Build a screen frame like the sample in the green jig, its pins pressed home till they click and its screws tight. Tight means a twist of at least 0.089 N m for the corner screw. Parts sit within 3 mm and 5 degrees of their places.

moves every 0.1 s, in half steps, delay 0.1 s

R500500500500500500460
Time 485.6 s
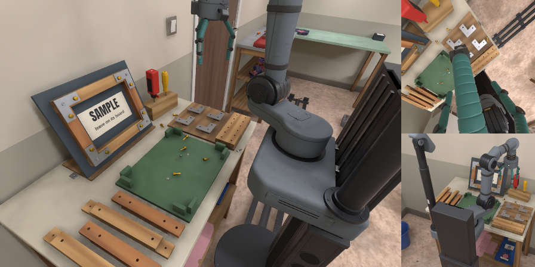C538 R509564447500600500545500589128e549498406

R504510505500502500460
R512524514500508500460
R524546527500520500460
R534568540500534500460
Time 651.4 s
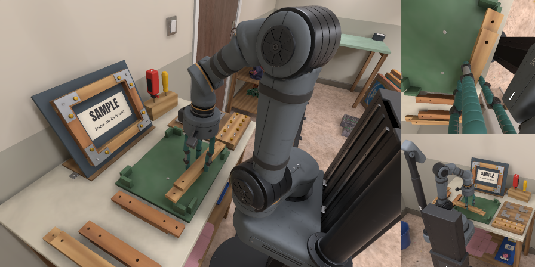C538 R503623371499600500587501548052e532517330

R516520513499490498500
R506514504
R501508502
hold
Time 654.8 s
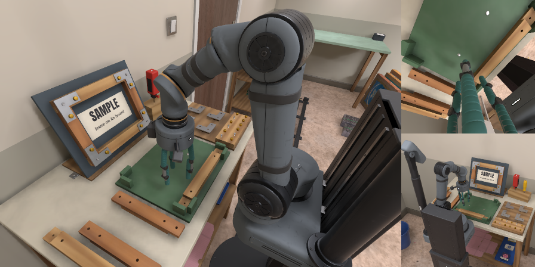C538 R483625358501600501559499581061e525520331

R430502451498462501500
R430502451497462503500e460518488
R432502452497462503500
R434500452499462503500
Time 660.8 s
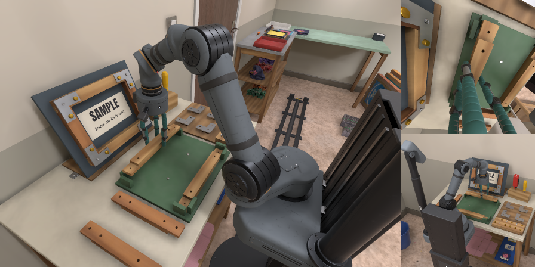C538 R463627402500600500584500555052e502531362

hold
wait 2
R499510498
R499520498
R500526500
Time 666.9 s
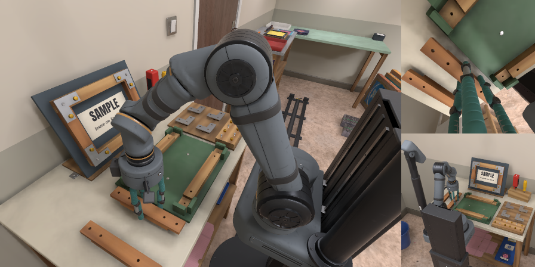C538 R467634338500600500546500589052e513525325

R511448558
R515470572
R517494571
R513512553
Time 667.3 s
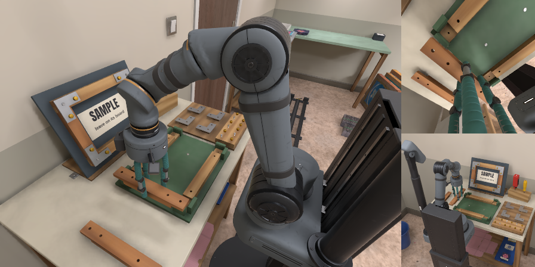C538 R469623349499600500545500589052e518522329

R507520532
R504520514
R502516504
R500508500
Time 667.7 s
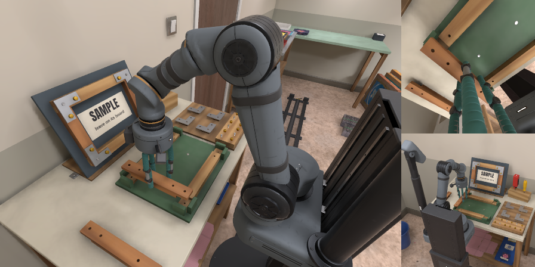C538 R471626357500600500545500589052e516522334

hold
R500500500
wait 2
R500510500
R500520500
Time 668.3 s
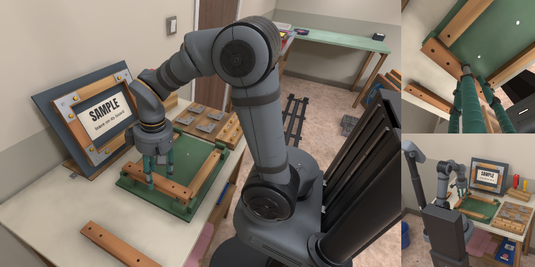C538 R471627357500600500545500589052e516523334

R500524500
R500522500
R500522500
R500522500
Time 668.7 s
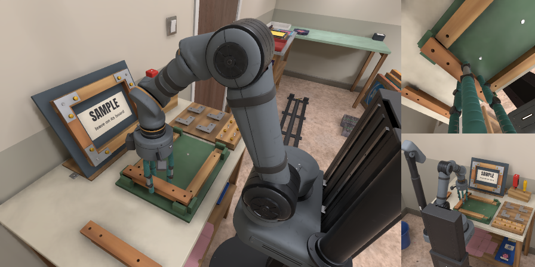C538 R471632357500600500545500589052e513524335

R500524500
R500522500
R501516497
hold
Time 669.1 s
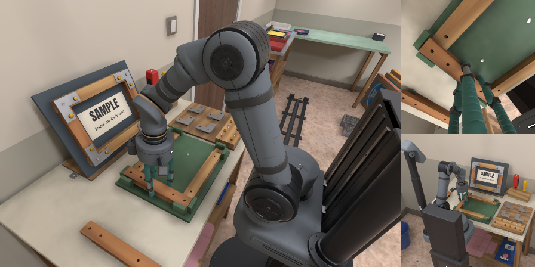C538 R471636357498600501545500589052e512525336

hold
R502506499
R502500499
hold
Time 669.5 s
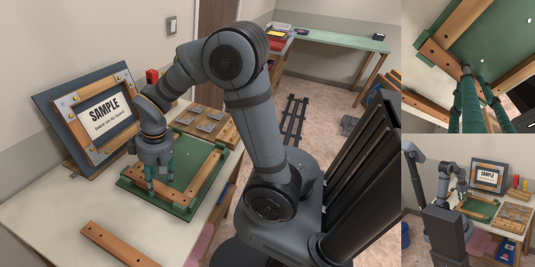C538 R471636357499600501545500589052e512525336

hold
R500506500
R500512500
R500512500
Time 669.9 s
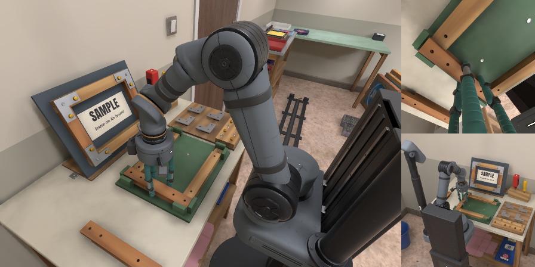C538 R471636357499600501545500589052e512525336

hold
hold
R502506499
R502500499
hold
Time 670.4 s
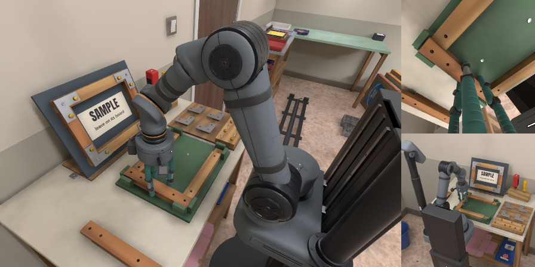C538 R471636357499600500545500589051e512525336

hold
R502506499
R502512499
hold
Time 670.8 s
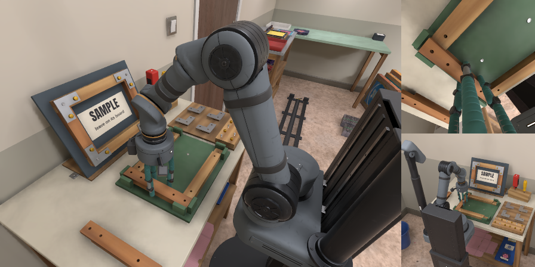C538 R471636357499600500545500589051e512525336

R502514499
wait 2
R503506501
R503500501
hold
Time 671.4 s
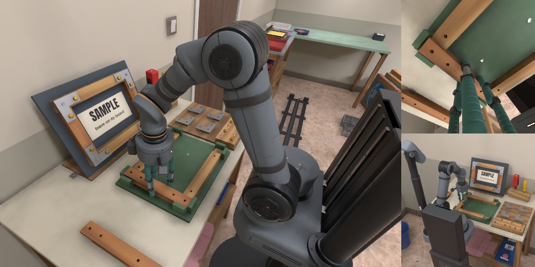C538 R471636357499600500545500589051e512525336

R503500501
R503506501
R503512501
hold
hold
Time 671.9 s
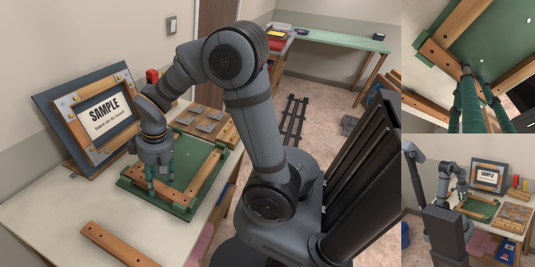C538 R471636357499600500545500589051e512525336

R502506499
R501502497
R501500497
R500500496
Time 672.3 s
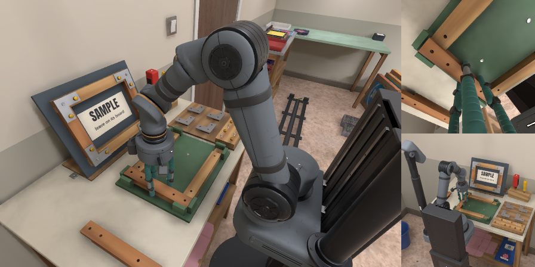C538 R471636357499600501545500589051e512525336

R501504497497500497500
R501508497495500493500
R501514497494500490500
R501518497494500490500
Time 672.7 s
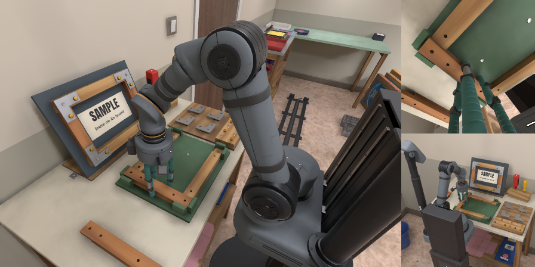C538 R471636357500600500545500589052e511525336

hold
R501518497498498494500
R501518497498498494504
hold
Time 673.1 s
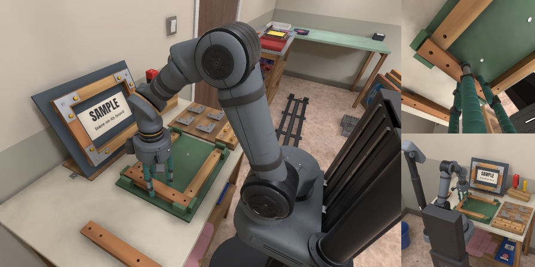C538 R471636357503600498546501589052e509526338

hold
hold
R501508497500500496500
R501498497500502494500
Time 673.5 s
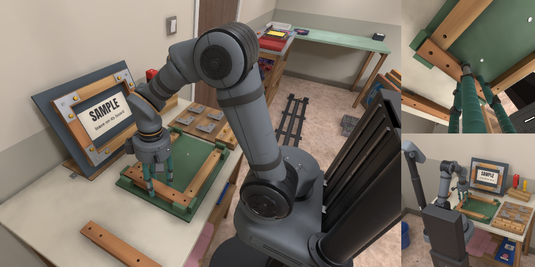C538 R471636357504600497546501589052e508526338

R501494497499502492500
R501492497496500491500
hold
R501498497497500497500
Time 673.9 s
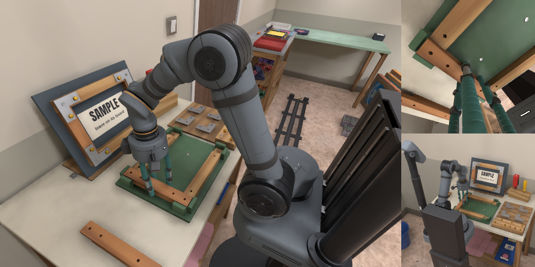C538 R471635357510599497546499589052e506527339

hold
hold
R501500497
R501504497
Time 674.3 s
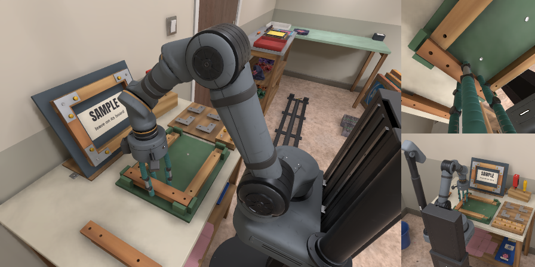C538 R471635357510599496546499589052e506527339

R501506497e499506498
R501510497e504508494
R501510497e499506498
R501510497
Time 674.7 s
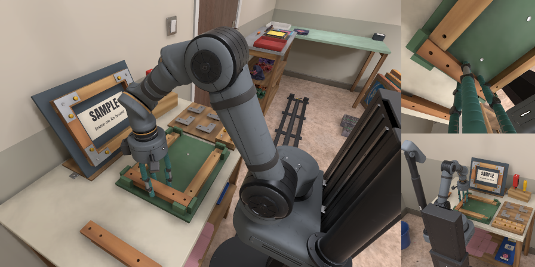C538 R471637357511599495546499589052e505528339

R499510498
R499506498
hold
hold
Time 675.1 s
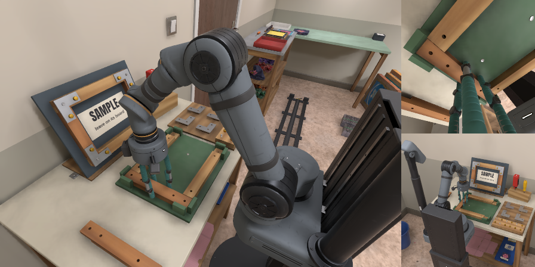C538 R471638357510599495546499589052e505529339

R500500500
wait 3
R500500500500500500510
R500500500500500500509
hold
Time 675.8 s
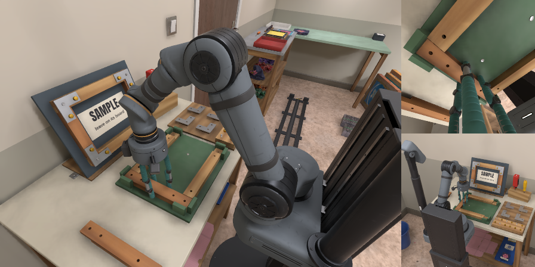C538 R471638357510599495546499589053e505529339

hold
R498494501
R500480500
R499464492
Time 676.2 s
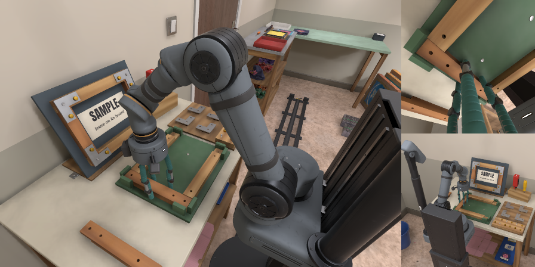C538 R471638357510599495546499589061e505528339

R492448475501500502500
R481448454502500504500
R469464422500500504500
R462484405502498504500
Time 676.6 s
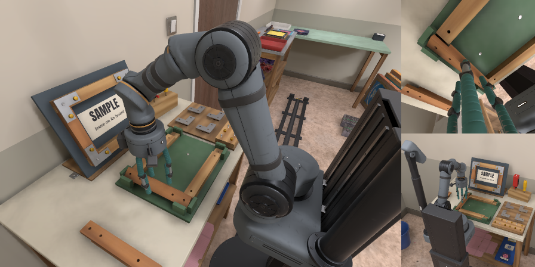C538 R469627353509600496547499588061e510525335

R464494409502498506500
R467498412501498508500
R467502410501500508500
R465506411500500506500
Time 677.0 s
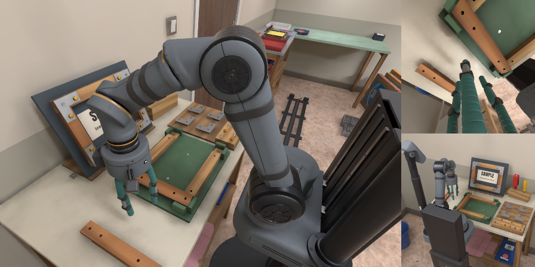C538 R462625333505600498545499589061e510525325

R467514421500500506500
R472522434500500506500
R485528459
R493530477
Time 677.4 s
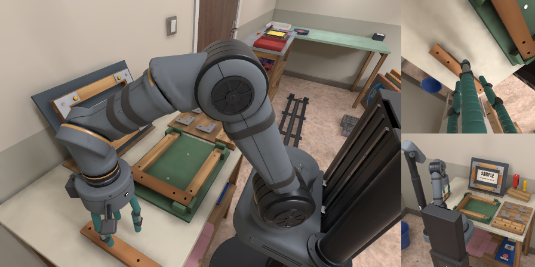C538 R455628315501600500546500589061e507528316

R495522493
R500514500
hold
R500502500501500502500
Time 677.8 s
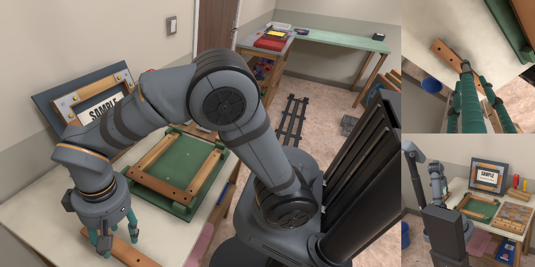C538 R454633312500600500546500589061e505530315

hold
hold
R501500502
hold
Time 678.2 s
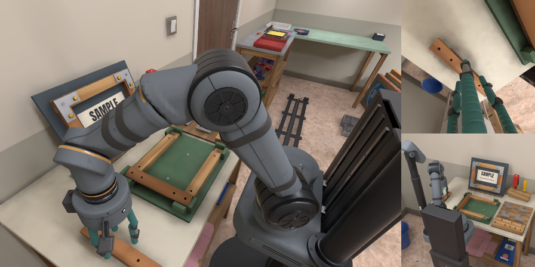C538 R453633312499600500546500589061e505530315

hold
R503516501
R504532500e491516495
R504534500e493518494
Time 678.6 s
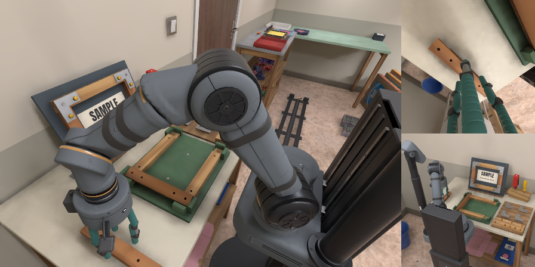C538 R454635312499600500546500589061e505530315

R502528499500500500485
R500516500
R500506500
R500502500
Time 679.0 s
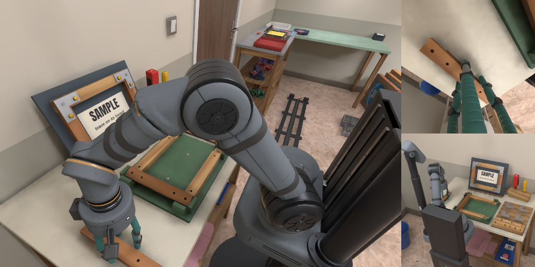C538 R454641312500600500546500589057e503533314

hold
hold
R500500500500500500493
R500500500500500500504
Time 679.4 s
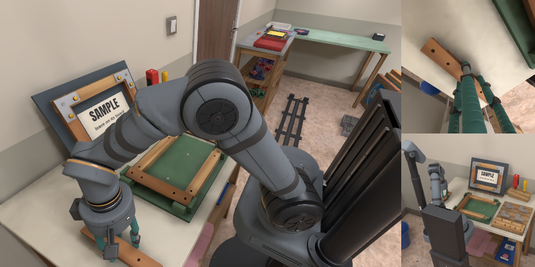C538 R454641312500600500546500589052e503533314

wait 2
R500480500
R501458502
R506436515
R513426531
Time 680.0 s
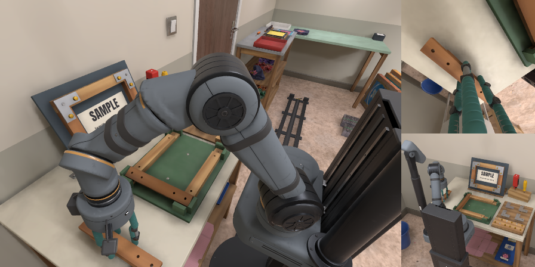C538 R455635313499600500546501589052e505532314

R527442558
R539464583
R544482594
R545492598
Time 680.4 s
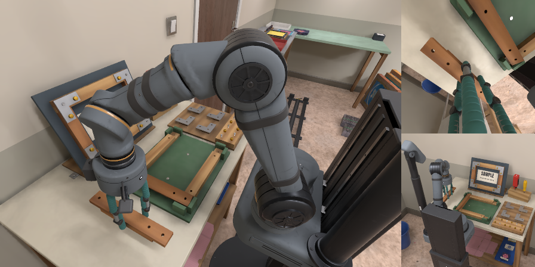C538 R461623327499600499546501589052e514525320

R544498599
R544500599
R546500600
R545498598
